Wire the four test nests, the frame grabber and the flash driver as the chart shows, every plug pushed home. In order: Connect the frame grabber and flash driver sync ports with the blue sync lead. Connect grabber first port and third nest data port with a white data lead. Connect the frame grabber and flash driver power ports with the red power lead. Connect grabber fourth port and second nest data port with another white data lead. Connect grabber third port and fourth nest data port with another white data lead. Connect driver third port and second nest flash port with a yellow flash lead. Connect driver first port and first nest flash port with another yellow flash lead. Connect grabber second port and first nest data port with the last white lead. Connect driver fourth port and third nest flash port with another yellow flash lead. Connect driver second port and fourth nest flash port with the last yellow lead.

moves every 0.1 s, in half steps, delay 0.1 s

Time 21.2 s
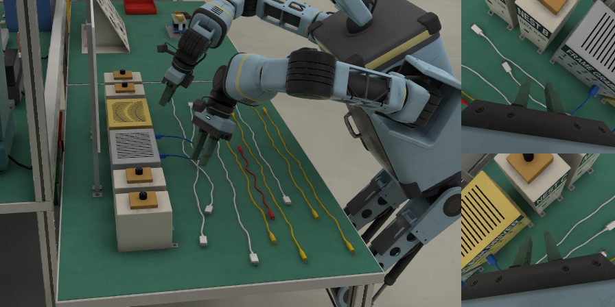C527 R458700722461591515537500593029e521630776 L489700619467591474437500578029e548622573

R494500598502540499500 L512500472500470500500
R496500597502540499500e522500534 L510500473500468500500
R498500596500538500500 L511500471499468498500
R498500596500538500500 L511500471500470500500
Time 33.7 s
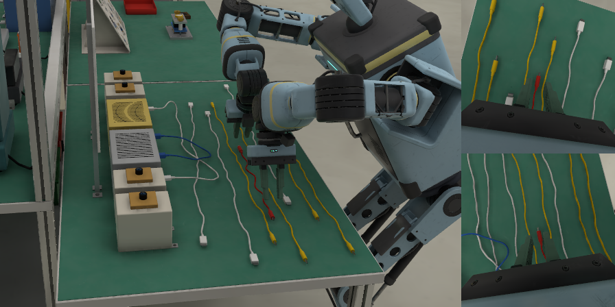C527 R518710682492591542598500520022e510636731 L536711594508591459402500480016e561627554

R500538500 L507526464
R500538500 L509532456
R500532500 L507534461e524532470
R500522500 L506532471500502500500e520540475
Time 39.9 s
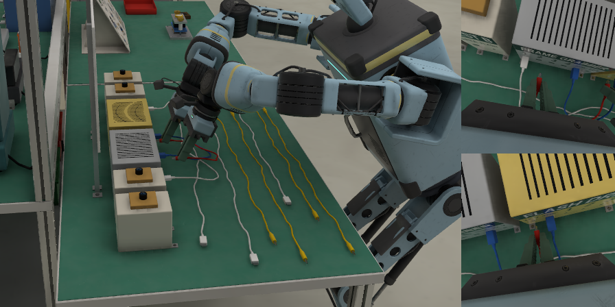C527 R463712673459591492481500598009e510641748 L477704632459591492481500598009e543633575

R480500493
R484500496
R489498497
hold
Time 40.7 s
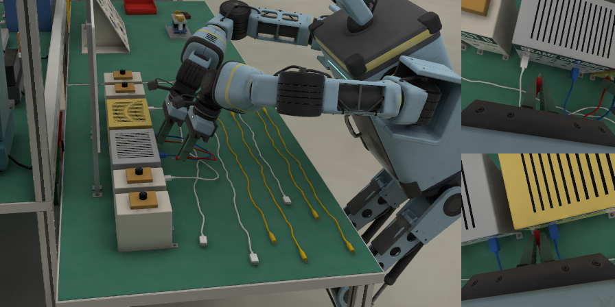C527 R459712672459591492481500598009e510642746 L478703632459591492480500598009e543633575

R472498495
R475498496
hold
R475498496498500508500
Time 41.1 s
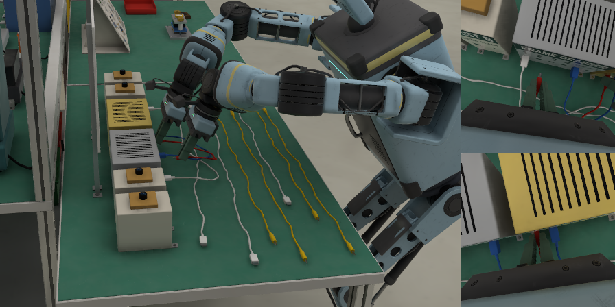C527 R458712672460591492480499598009e510642745 L478703632458591492480500598009e543633575

hold
R479498496
R490500499498500504500
R500500500500500500510
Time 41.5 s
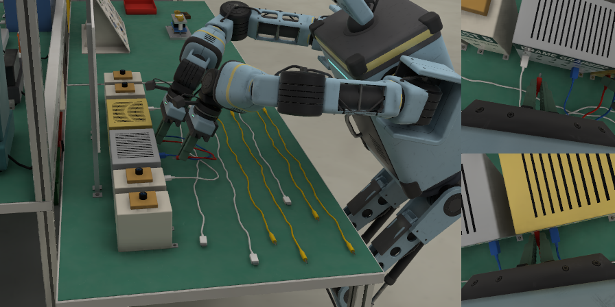C527 R458712672459591492480500598009e510642745 L478703632459591492480500598009e543633575

R503500501502500499509
hold
hold
hold
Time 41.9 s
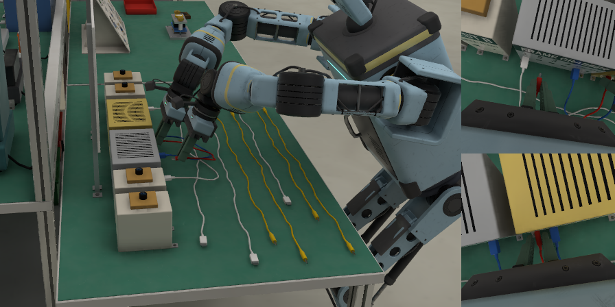C527 R458712672460591493480499598018e509642745 L477703632459591492480500598009e543633575

hold
R500496500
R505480504e502480503 L499500503
R511464512 L498500508
R517458537 L492500535
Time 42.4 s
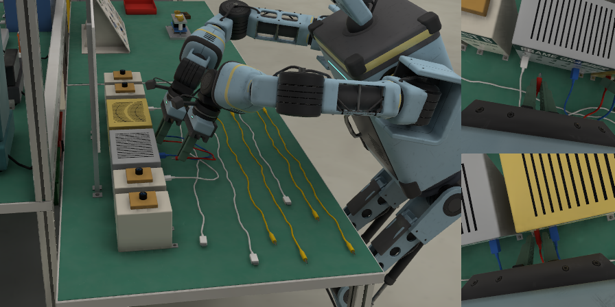C527 R458709673459591493480499598018e510638747 L477704632459591492480500598009e543633576

R520460562 L484502560
R521468580 L481504576
R522478586499500498500 L481504578
R523486588 L481502576501500502500
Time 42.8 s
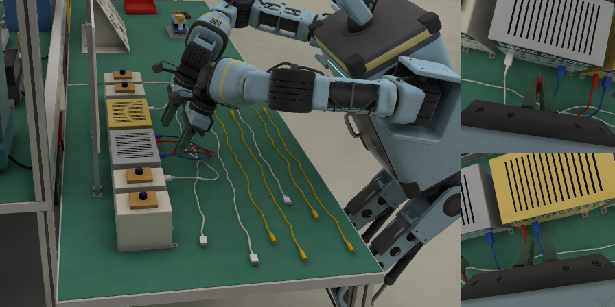C527 R463701687459591493480499598018e515634763 L474704645459591491480500598009e538635589

R524494585 L480504569
R522498570 L474518555
R519500553 L469534539
R512500528 L471536517
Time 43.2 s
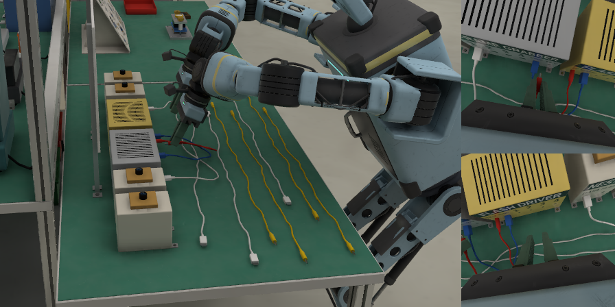C527 R468700703460591492480500598018e522635778 L469707659459591492480500598009e534640602

R505500509 L478528501
L489516497
hold
L500500500
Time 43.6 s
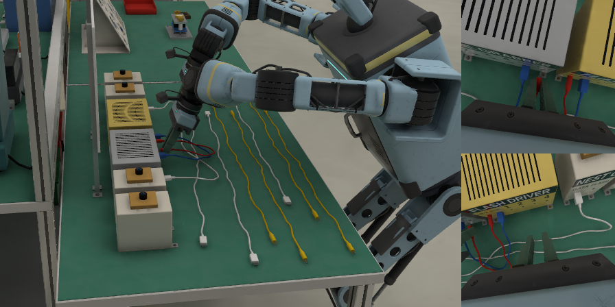C527 R469700706460591492480499598018e522635779 L465712660458591492480500598009e534643604

hold
L497500499
L493500500
L487502501
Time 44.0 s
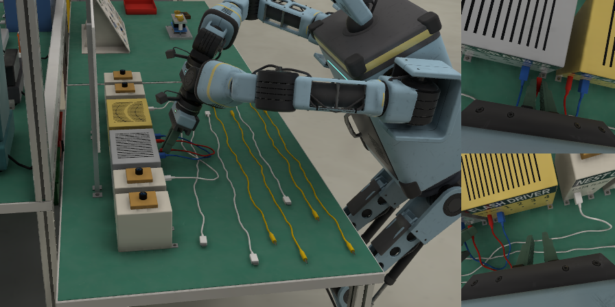C527 R469700706460591493480499598018e522635779 L465712660458591492480500598009e534643605

L484500500
L486500499
hold
hold
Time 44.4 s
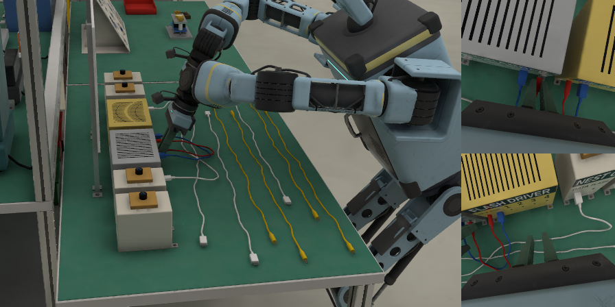C527 R469700706460591493480499598018e522635779 L463712660459591492480500598009e534644607

hold
L485500497499500503500
L476500495
L471498494499500505500
L468498493
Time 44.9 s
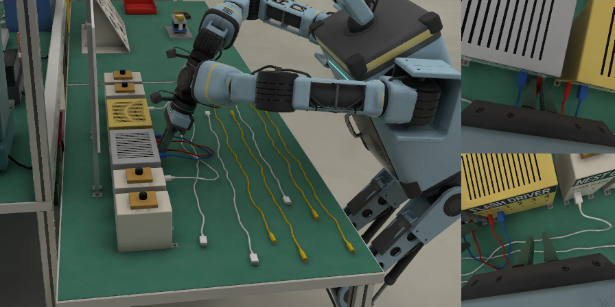C527 R469699706460591493480499598018e522635779 L461713660460591491480501598009e533645608

L474498494500500507500
hold
hold
L489500497500500504500
L499500498500500500510
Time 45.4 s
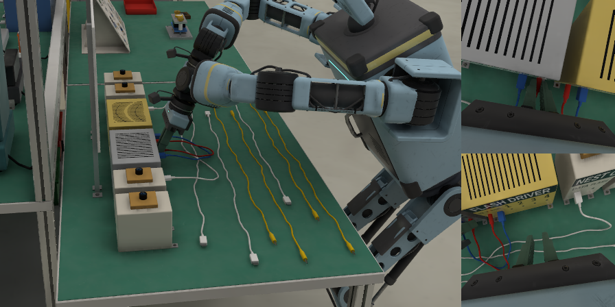C527 R469699706460591493480499598018e522635779 L461713659460591491480501598009e533645608

L502500499500500500509
hold
hold
hold
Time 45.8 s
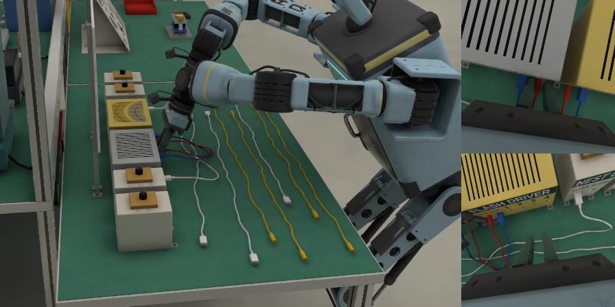C527 R469700706460591493480499598018e522635779 L461712659460591491480501598018e533645608

hold
R502500503500502500504 L500498500
R509500516500508500500e508492509 L508480498500498500500
R516500532500516500510 L516460491500494500500e504462486
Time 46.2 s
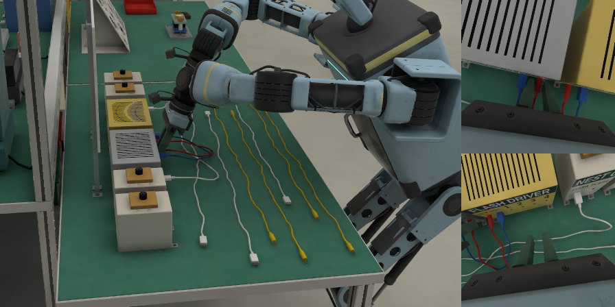C527 R469700706460591493481499598022e523634780 L461712659460591491480501598018e533644607

R524500546500524500500 L528448465500482500500e508450465
R529500555500530500500 L538450438500472500503
R525502548500534500500 L546466420500466500500
R518500536501536502500 L546476411500464500500
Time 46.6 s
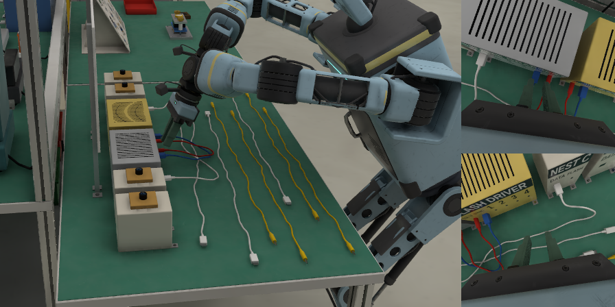C527 R475700717459591500500500600029e528634786 L468702650461591485466501594021e536634596

R516502528500536500500 L550490406500462500500
R514500524500536500500 L550498406500462500505
R512500525502536499500 L551500405500464500500
R514500524502534499500 L550500404500464500500
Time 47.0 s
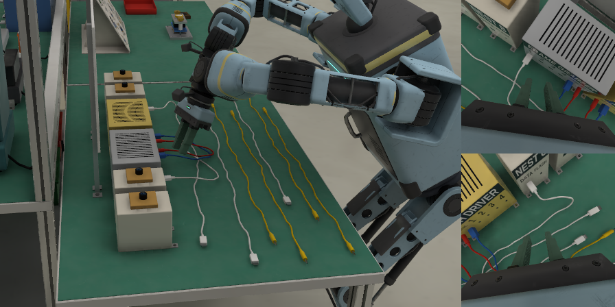C527 R478700723460591512527500596029e528634787 L478700630466591475441500581026e542630580

R514500524500534500500 L551502405500464500500
R514500524500536500500 L551502408500464500503
R514500524500536500500e498492497 L551500405500464500500e543490438
R513500522500536500500 L551500405499464498500e543490443
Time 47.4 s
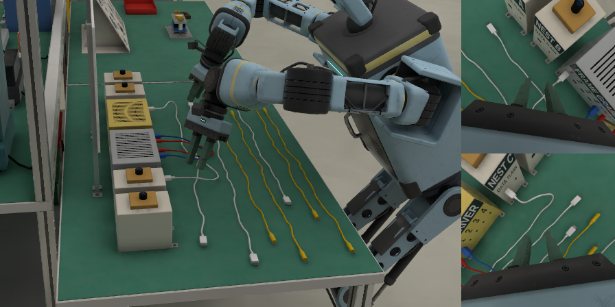C527 R481700728465591522552500586029e528634787 L489700610474591467422500562029e550629566

R513500522501536502500 L552500407499464498500e546494443
R514500524502536499500 L552500407500464500500
R516500523502534499500 L552500410500464500500
R516500523500534500500 L553502409500464500500
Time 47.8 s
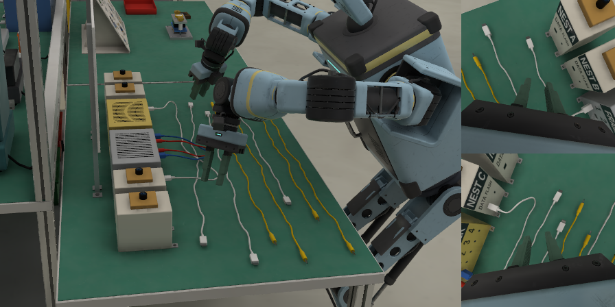C527 R484700733472591530573500569029e528634787 L500700589483591462408500539029e561628553

R516502523500536500500 L552502407500464500500
R514506524500536500500 L551506408499464498500
R517516525502536499500 L550518411499464498500e555514459
R518526527502534499500 L550528415500464500500e553512464
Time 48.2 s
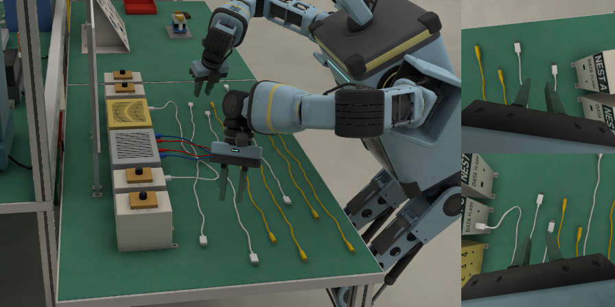C527 R487701738480591537588500547029e528635788 L512701569495591458401500513029e574631543

R518532527501532502500 L546532420498466501500e547516470
R517532525501530502500 L541534428498470501500
R514526520500524500500 L534528443500478500500
R508518514500516500500 L524520461500484500500
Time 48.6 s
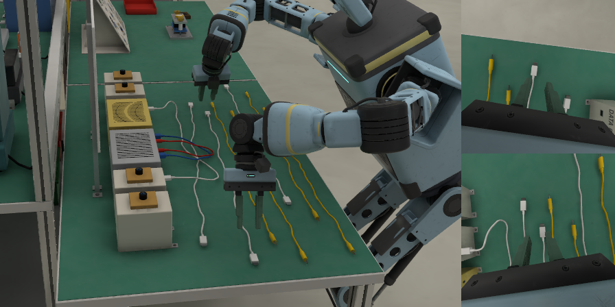C527 R491707744489590541597500525029e529639789 L521708552505591458401500489029e584635537

R504510507500508500500 L511510482
hold
R500500500 L500500500
hold
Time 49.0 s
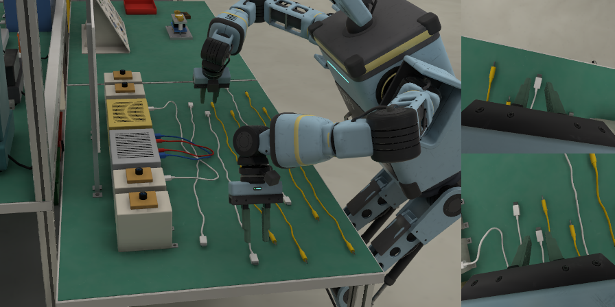C527 R492709745492591542598500519029e529639790 L524710548507591458401500484029e585636536

R500504500500500500496 L500504500500500500496
R500520500500502500500e494502494 L496520500
R499538498500504500500e488506491 L494538501499502498496
R499544498500504500500 L496542500
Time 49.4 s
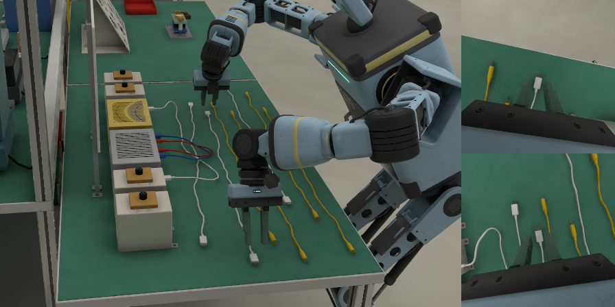C527 R492715745492591542598500518025e528640789 L523715549507590458401501485023e583637536

R502540499499504498500 L497538499500502500500
R500528500 L497528499
R500520500500500500500 L500522500
R500512500 L500512500
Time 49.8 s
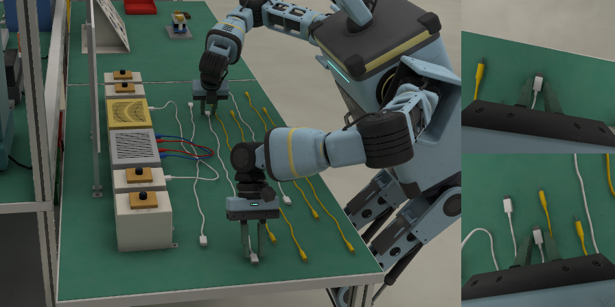C527 R492720745494591542599500516025e527643787 L523721548506590458401500485023e581640537

hold
hold
R500502500500500500475 L500502500500500500478
hold
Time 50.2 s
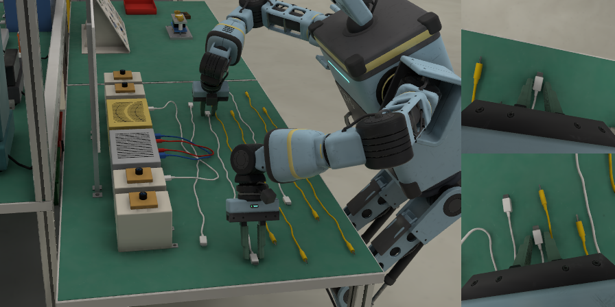C527 R492720745493591542599500516020e527643787 L523721548506590458401500485018e581640537

hold
hold
R500490496500498500500 L497490502
R498470489500496500500 L494472506500504500500
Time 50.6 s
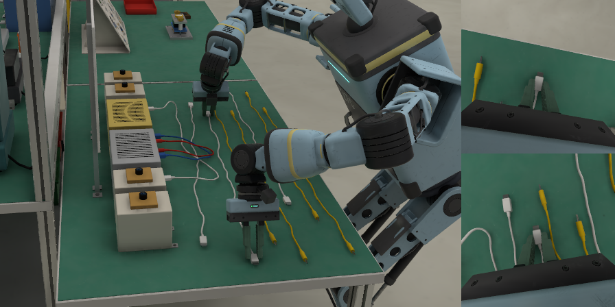C527 R492720745493591542599500517015e527643787 L523720549506590458401500485015e581640537

R493450472500486500500 L484452521500512500500
R489440446500474500500 L469442539500524500500
R486444425500466500500 L457444550500532500500
R484456417499464498500e470470448 L457454550500534500500e473468521
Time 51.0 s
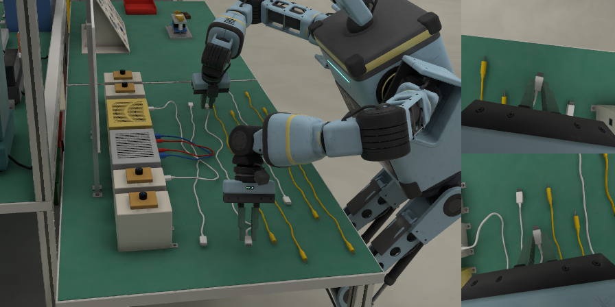C527 R490708734486591540594500533015e524638782 L517709556499590457400500501015e579636539

R485470414500462500500e469474442 L462468545502536499500e476476519
R485482414500462500500 L465482539502536499500
R486492411500462500500 L468492537500536500500
R483496408500462500500 L468496537500536500500
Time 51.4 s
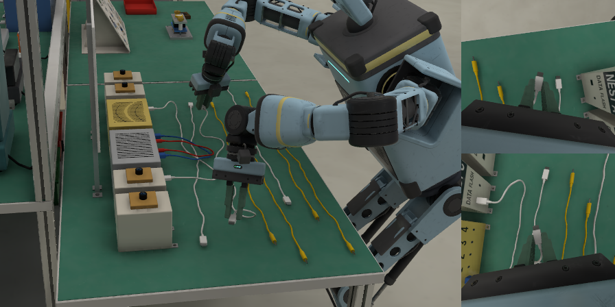C527 R487704715475590535581500558015e517634769 L509704565488591459404500528015e574632542

R486496411500464500500 L470498536500534500500
R485496410498464501500 L470496536500536500500
R485496410498462501500e484494440 L470496536500536500500
R485496410500462500500e486492436 L471496538500536500500
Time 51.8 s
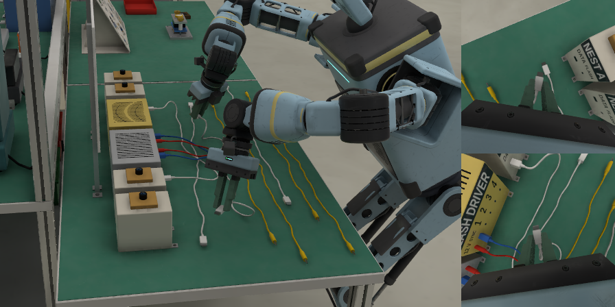C527 R483703695467590527562500578015e512634755 L502704573478591464415501552015e571631544

R485496410500462500500 L470496536501536502500
R485498407497462499500 L469498539501536502500
R487498406497462499500 L469498539500536500500
R486498409498464501500 L471496538500536500500
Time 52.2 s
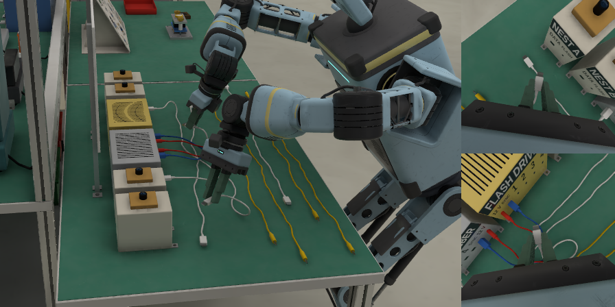C527 R480702675461591516537500593015e510634741 L496703581469590471432500573015e568631547

R486496409498464501500 L471496538500534500500e486492512
R488496408500462500500 L471498538500534500500
R486500409500462500500 L470500536500536500500
R484506412498462501500 L467506535502536499500
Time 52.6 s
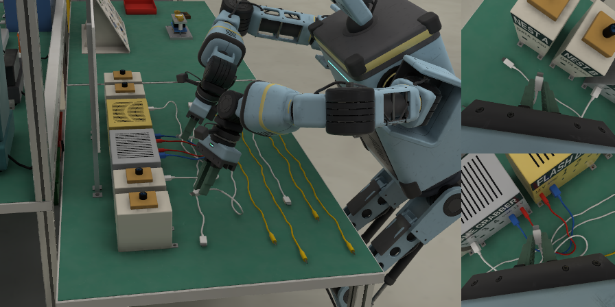C527 R478702655459591505510499599015e510636728 L489702590462590480454500589015e565631549

R477516428498464501500 L464520526502534499500
R468534454498468501500 L461536513500530500500
R464544474498474501500 L463540503500526500500
R470540488500480500500 L471536498500518500500
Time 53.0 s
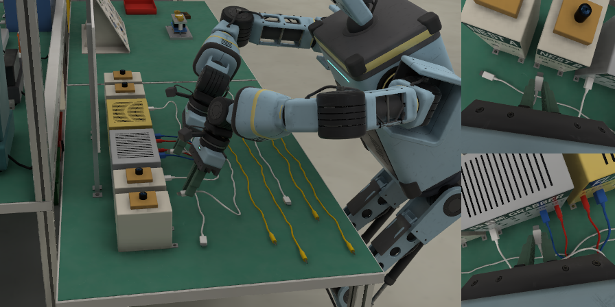C527 R472708644458591494486500599015e510642721 L481709593459591489475500597015e561635552

R480526493500488500500 L483524498501512502500
L493512500
hold
hold
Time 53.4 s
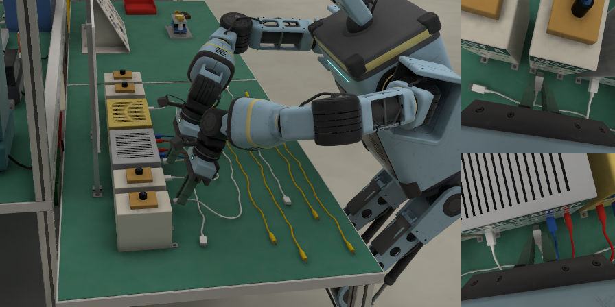C527 R469711643459591492481500598015e510644720 L479712593458590492481500598015e560637552

hold
hold
R492500498500498500500 L492498498
R485500495 L484498496499500498500
R485500495 L482500497
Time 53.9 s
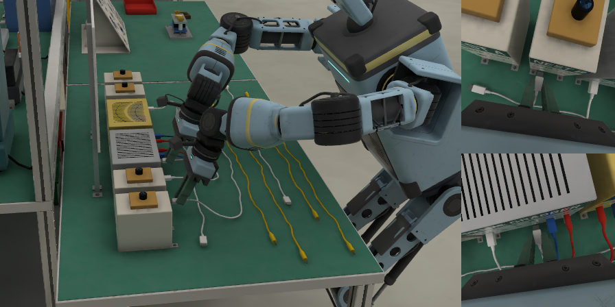C527 R467711642459591492480500598015e510644720 L477712592459591492481500598015e559637553

R488500495 L487500498
R489500497 L489500497
R489500497 L486500496
R490500499
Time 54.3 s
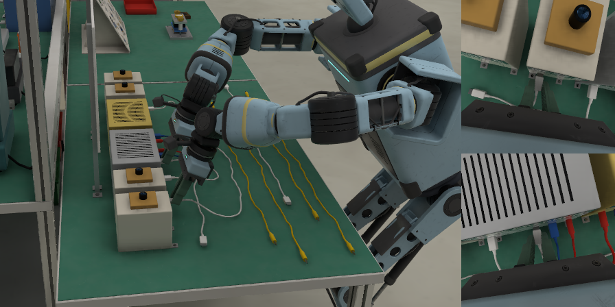C527 R466711642459591492480500598015e511645718 L476712592460591492481500598015e558638554

R490500499499500503500
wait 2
R485500497 L484500496499500505500
R477500497499500505500 L475500493
R470500496 L468500493
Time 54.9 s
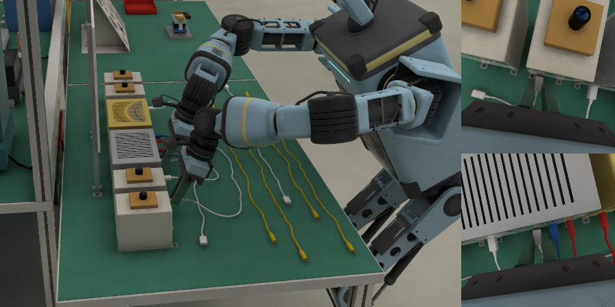C527 R465711642459591492480500598015e511646718 L475712592459591491481501598015e557638554

R469500495499500505500 L468500493500498507500
L471500494e494494506
L471500494500500507500e495494507
R472500495
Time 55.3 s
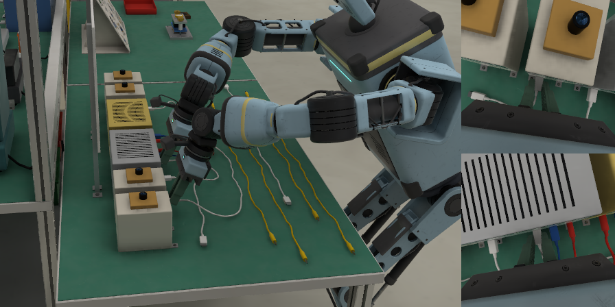C527 R465711642459591492480499598015e511646717 L474712592459591491480501598015e557637555

hold
R474500494 L474500494
R485500497498500504500 L486500496500500504500
R498500501500500500510 L497500499500500500510
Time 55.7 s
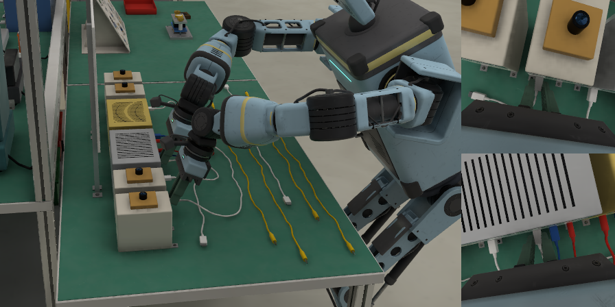C527 R465711642459591492480499598015e511646717 L474712592460591491481501598015e557637555

R501500502500500500508 L500500500500500500508
L500500500
hold
hold
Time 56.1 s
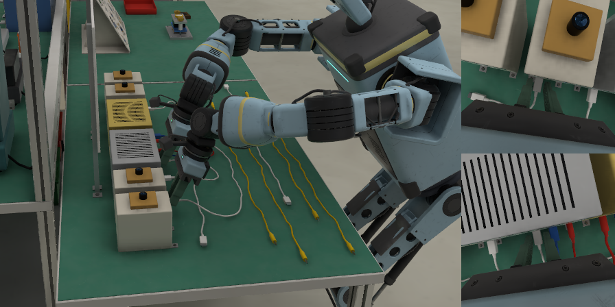C527 R465711642460591492480499598023e511645718 L474712592460591491481501598023e557637555

hold
R500496500 L502498499
R506478506500502500500 L508480498500498500500
R512458516500506500500 L515462494500494500500
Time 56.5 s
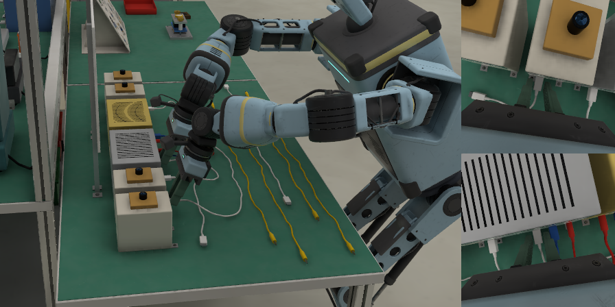C527 R465710642459591492480499598023e511644719 L475710591460591491480501598023e558636554

R512452544500520500500e498458536 L523452480500484500500
R510458573500532500500 L531454466500474500500
R508472590500536500500 L530466460500468500500
R509482594500538500503 L524478465500466500503
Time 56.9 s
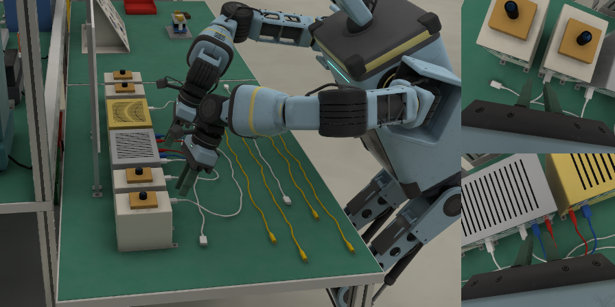C527 R468701656458591500500500600023e510636729 L481701585461591485464501593023e563632550

R506492598502538499500 L517490474500466500500
R506498598502538499500 L513496479498466501500e495488507
R509502599502538499500 L510500481498464501500
R509500599500538500503 L511500482500466500503
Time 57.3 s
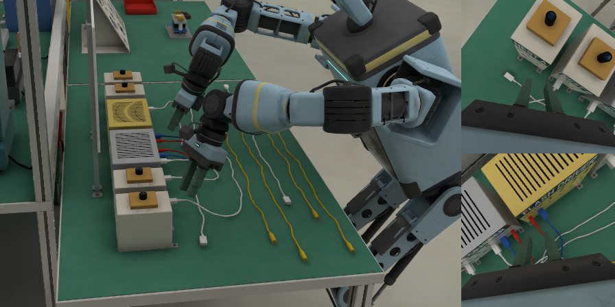C527 R469700677460591512528499596026e510634744 L484700580466591475441501581026e564629551

R506500598500538500500 L512502481500466500500
R508500597502538499500 L512500481500466500500
R509502599502538499500 L511500482500466500500
R509500599500540500500e519494561 L512500484500466500500
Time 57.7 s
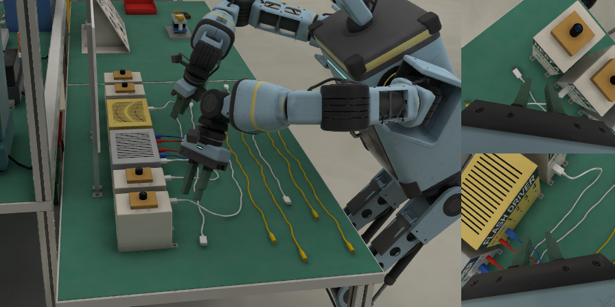C527 R471700699465591523554500584029e513634758 L486700576474591467422501563029e563630551

R508500597500538500500 L512500484500466500500
R510500596500538500500 L512498481500464500500
R510500596502538499500 L513498483498466501500
R510500596502538499500 L512500484498466501500
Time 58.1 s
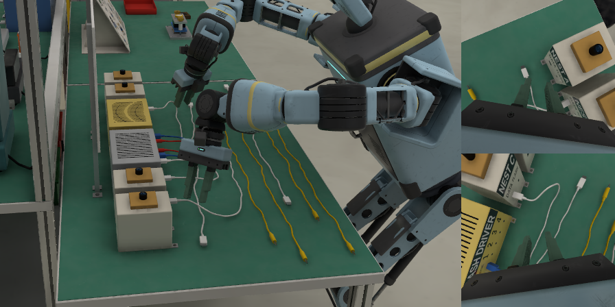C527 R473700720473591532576500565029e518634772 L489700572483591461409501541029e561630552

R510502596500538500500 L512504484500466500500e494498506
R510504596500538500500 L513508483500466500500e492500507
R510514596502538499500 L514516480500466500500e495506503
R511524595502538499500 L514526480500466500500e492516502
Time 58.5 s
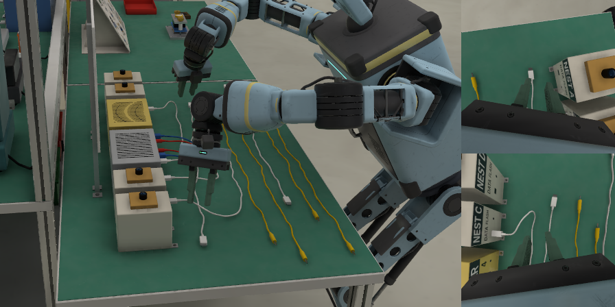C527 R475701741484591538592499540029e525636784 L492702568494591458401501516029e560631554

R511530591501536502500 L512532481500468500500e492518502
R511536586501534502500 L513536483500470500500e490520503
R508530565500526500500 L510530485500478500500e491512505
R505520544500518500500 L506518490498484501500e495508503
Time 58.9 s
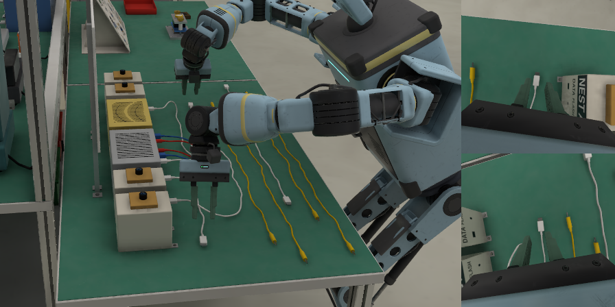C527 R477708759493591541599500517029e531640792 L494708565503591458400500494029e558634554

R503510521502510499500 L502510496
R500500507
hold
hold
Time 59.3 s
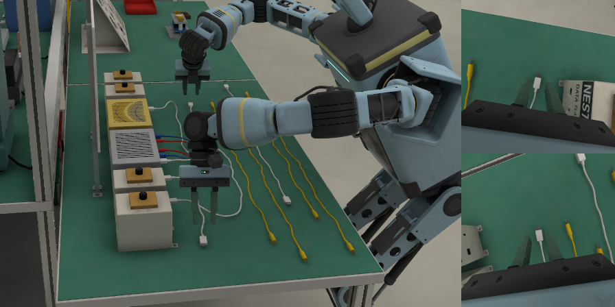C527 R477709762495591542599500512029e532640793 L495710564504590458400500491029e558635554

R500520500500502500496 L500520500502500499496
R500540500500504500494 L497540499502500499494
R500546500500504500500 L496546500500500500500
R500538500 L497540502
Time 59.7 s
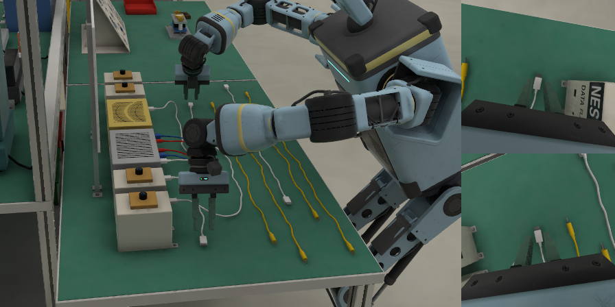C527 R477716762496591542599500510023e531643792 L494716564505591458400501490023e557638555

R500530500 L501530502
R500520500 L500520500
R500512500 L500512500
hold
